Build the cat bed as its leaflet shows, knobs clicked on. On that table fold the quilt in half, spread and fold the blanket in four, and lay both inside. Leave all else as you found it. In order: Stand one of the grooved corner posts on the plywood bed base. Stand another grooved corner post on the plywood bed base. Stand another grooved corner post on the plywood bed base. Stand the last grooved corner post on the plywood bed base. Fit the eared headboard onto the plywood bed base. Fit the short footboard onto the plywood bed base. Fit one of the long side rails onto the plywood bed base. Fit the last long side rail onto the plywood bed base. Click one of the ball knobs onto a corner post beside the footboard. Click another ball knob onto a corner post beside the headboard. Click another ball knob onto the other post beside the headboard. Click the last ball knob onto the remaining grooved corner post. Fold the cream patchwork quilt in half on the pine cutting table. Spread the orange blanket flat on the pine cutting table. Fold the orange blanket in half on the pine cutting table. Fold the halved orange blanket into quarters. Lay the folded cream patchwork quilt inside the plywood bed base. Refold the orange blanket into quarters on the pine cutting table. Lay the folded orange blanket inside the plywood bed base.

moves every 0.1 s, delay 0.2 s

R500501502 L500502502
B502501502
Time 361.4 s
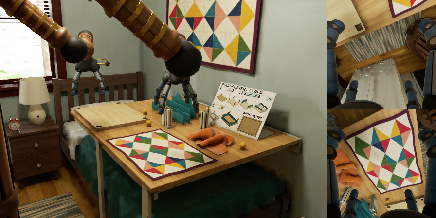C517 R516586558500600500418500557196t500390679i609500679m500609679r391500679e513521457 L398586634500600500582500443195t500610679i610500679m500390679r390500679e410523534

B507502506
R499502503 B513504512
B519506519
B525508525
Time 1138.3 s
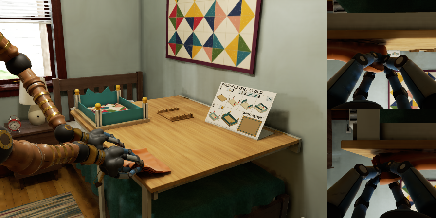C517 R476643520574550545493439579009t500494678i512499678m501522679r484504678e404566399 L449643565574550546433561542008t500508679i512502680m500480679r484498680e335545583

R509483507495500507500 L508483506495500508500e501479522
R508483507495500507500 L508484506495500507500e503479521
R509484506495500508500 L508484506495500507500
R508485507495500508500 L508485505495500508500
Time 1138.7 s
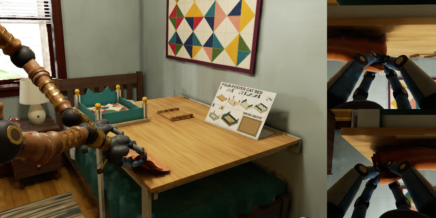C517 R479635522567561541500444583009t500494678i512499678m501522679r484504678e411563398 L452635567567561541426556538008t500508679i512503680m500480679r484498680e338536591

R509485506494500508500 L509485506494500509500
R509485506494500509500 L509486506494500509500
R509485507495500509500 L509485506494500509500r538502472
R509486507495500508500 L509486506494500509500
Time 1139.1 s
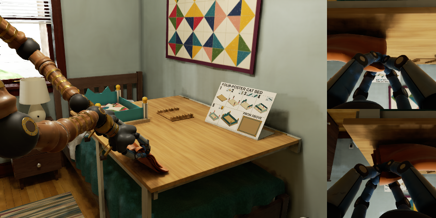C517 R482628524559573536506452587009t500493678i512499678m501522679r484504678e420559401 L455628568559572536419549534008t500508679i512503680m500480679r484498680e343527597

R509485506494500508500 L509486506494500509500
R508485506494500509500 L509485506495500509500e510474513
R509486506494500509500 L508485506495500509500e510473512
R509486506495500508500 L509485506494500508500e509475511
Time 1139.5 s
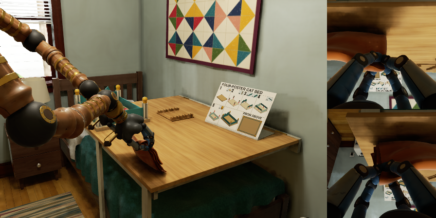C517 R485621526549582530512460591009t500493678i512498678m501521679r484504678e430554406 L458621570549582530414540530008t500508679i512503680m500481679r484498680e349518602

R508485506495500508500 L508485506494500508500
R508484506495500508500 L508484506495500508500m500537475
R508484506495500508500 L508484506495500508500
R507484506495500508500 L508484505495499509500
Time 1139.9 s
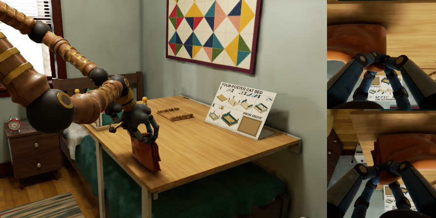C517 R488614528538589523517468593008t500493678i512498678m501521679r484504677e439548412 L460614572539589523409532528007t500508679i512503680m500481679r485498680e355508604

R507483505494500508500 L507483505495499509500
R506483505494500508500 L506483504494500509500e506478506
R505483505495500508500t500524483 L506483504494500508500e505478506
R504483503496500507500 L505483504496500507500e503481506
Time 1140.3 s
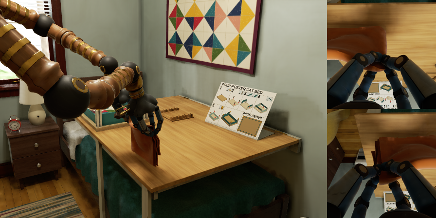C517 R490606529527595516520478595009t500493678i512498678m501521679r484504677e446541419 L463605573527595517406522525007t500508680i512503680m500481679r485499680e361500605

R503482503497500505500 L503482502497500505500e500483507
R502482502497500504500 L502482501497500504500
R501483501497500504500 L501483502498500504500
R500485501498500503500 L501485501498500503500
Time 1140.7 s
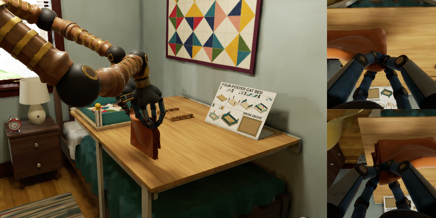C517 R490597530519597512521484596008t500493678i512498678m501521679r484504677e451535424 L463597573519597512404516524007t500508680i512503680m500481678r485499680e363494605

R500488502498500503500 L501488501498500503500
R501491502 L501491502
R501494501 L501494501499500502500
R501498501499500501500
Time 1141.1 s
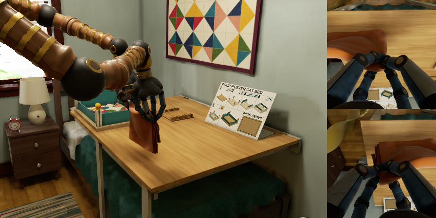C517 R490591529516598509522487597008t500493678i512498678m501521679r484504677e454533425 L463590573516598510404513524007t500508680i512503680m500481678r485499680e364491606

hold
hold
hold
hold
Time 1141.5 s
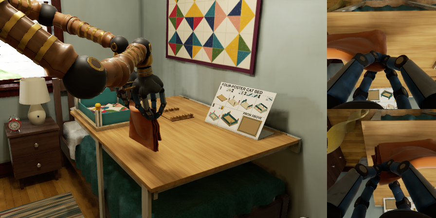C517 R490589529515598509522488597008t500493678i512498678m501521679r484504677e454532426 L463590573515598509404512524007t500508680i512503680m500481678r485499680e364491606

hold
hold
hold
hold
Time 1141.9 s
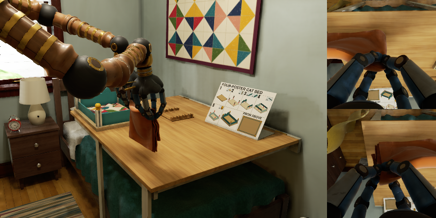C517 R490590529515598509522488597008t500493678i512498678m501521679r484504677e454532426 L463590573515598509404512524007t500508680i512503680m500481678r485499680e364491606

hold
hold
hold
hold
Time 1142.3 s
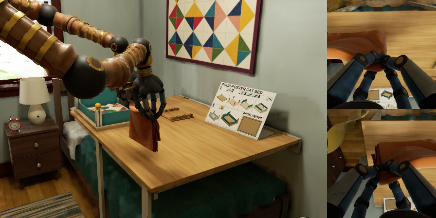C517 R490590529515598509522488597008t500493678i512498678m501521679r484504677e454532426 L463590573515598509404512524007t500508680i512503680m500481678r485499680e364491606

hold
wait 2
R500499501 L500498501
R498495500 L499495500
R497491499 L497491499e492487509
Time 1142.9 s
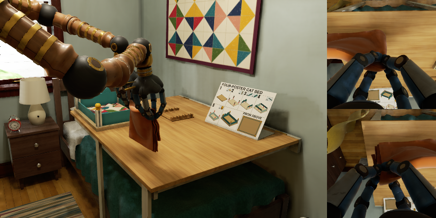C517 R490589529515598509522488597008t500493678i512498678m501521679r484504677e454532425 L463589573515598509404512524007t500508680i512503680m500481678r485499680e364490606

R496488498 L496488498e491484510
R495485497 L495484498
R494483497 L494483496499499501500
R493482497 L494482496
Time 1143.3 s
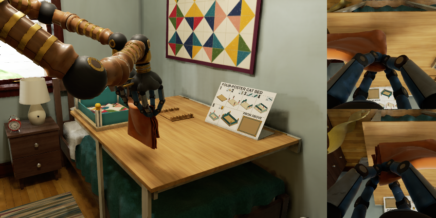C517 R488584528515598509522488597008t500493678i512498678m501521679r485504677e455532424 L461584572515598509404512524007t500508680i512503680m500481678r485499680e362486609

R493482496499501501500e503497491 L494482497
R494483496e503497490 L494483496
R493483496e502499490 L493483495
R492484495500500501500 L492483495500500500500
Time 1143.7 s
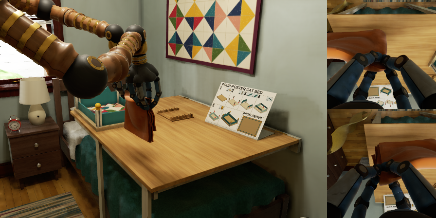C517 R485576526515598509523488597008t500493678i512498678m501521679r485504677e456531422 L458576570515598509404512523007t500508680i512503680m500481678r485499680e361483611

R492484494500500500500 L492483494
R491484494e506494487 L492484493500500500500e490484508
R491484494500500500500e512486485 L492484493500500500500e490483508
R492484493500500500500e514483484 L491485493500500500500e489485507
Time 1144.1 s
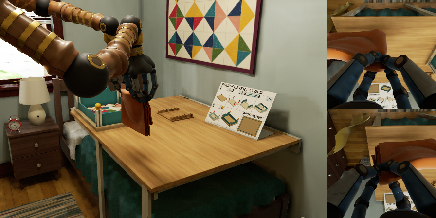C517 R481568523515598510523487597008t500493678i512498678m501521679r485504677e456530420 L454568567516598509404513523007t500508680i512503680m500481678r485499680e358479613

R491485493500500500500e514481484 L491486493500500500500e490486507
R492487494e514480485 L493487494
R493489496e513480487 L494488495500500500500
R496492497500500500500e510483488 L495492496
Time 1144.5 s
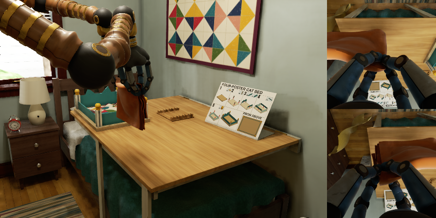C517 R476559519517598510523486596008t500493678i512498678m501521679r485504677e464520414 L449559564517598510404514524007t500508680i512503680m500481678r485499680e355473615

R497495499e507487490 L497495498500500500500
R499498500
hold
hold
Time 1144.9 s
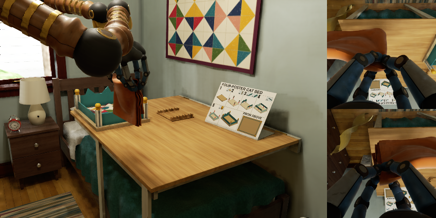C517 R473556517518598511522485596008t500493678i512498678m501521679r485504677e467514412 L446555562518598511404515524007t500508680i512503680m500481678r485499680e354471616

hold
hold
L501501501
hold
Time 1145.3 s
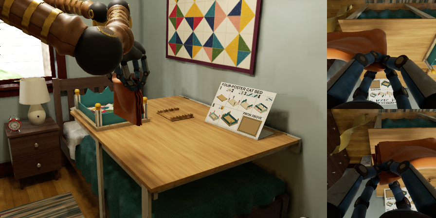C517 R473556517518598511523485596008t500493678i512498678m501521679r485504677e467514412 L446555562518598511404515524007t500508680i512503680m500481678r485499680e354471616

hold
hold
B504503500
B509507500
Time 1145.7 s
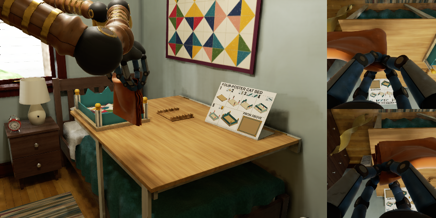C517 R473556517518598511522485596008t500493678i512498678m501521679r485504677e467514412 L446555562518598511404515524007t500508680i512503680m500481678r485499680e354471616

B514510500
B519513500
B524515499
B528518499
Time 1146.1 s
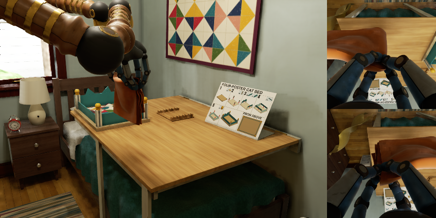C517 R475555522518598511522485596008t500493678i512498678m501521679r485504677e470514419 L448555567518598511404515524007t500508680i512503680m500481678r485499680e357471623

B531521499
B535524499
B538526500
B540527500
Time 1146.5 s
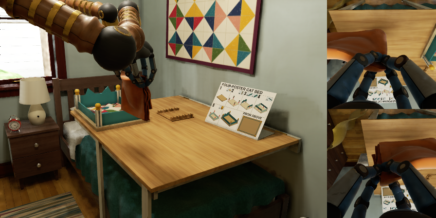C517 R482556537518598511523485596008t500493678i512498678m501521679r485504677e476514433 L455555581518598511404515524007t500508680i512503680m500481678r485499680e364471638

B542529500
R501502502 B543531500
B544531499
B545531499
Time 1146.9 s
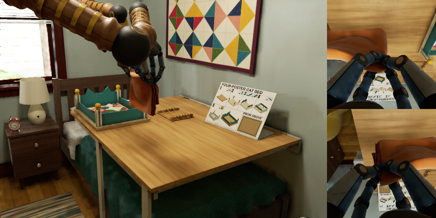C517 R491556557518598511523485596008t500493678i512498678m501521679r485504677e485514454 L464555601518598511404515524007t500508680i512503680m500481678r485499680e373471659

B545531500
B544530500
B543529500
B541529500
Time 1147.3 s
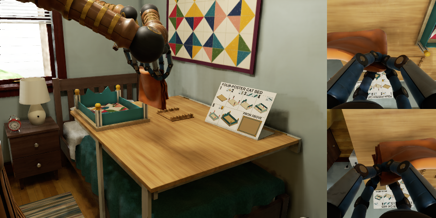C517 R499556576518598511523486596008t500493678i512498678m501521679r485504677e493514471 L472555621518598510404515524007t500508680i512503680m500481678r485499680e381471675

B542527499
B540525500
B533522500
L490494492 B526520500
